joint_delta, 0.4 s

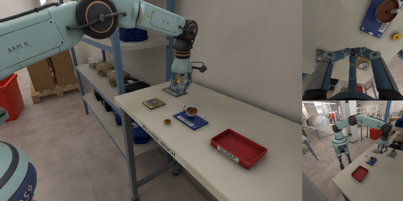R joints -27 60 40 -3 75 -167, 599 319 78, -1 0 -100, -96 -27 1, 9, tips 0 -12 146, 12 6 146, -10 6 147. Torso joints 286. Base. Camera 370 -346 390, 13 88 -46, 99 -16 -3

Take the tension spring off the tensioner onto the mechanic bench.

R493552482502465491491t500505498i494495496m507496496
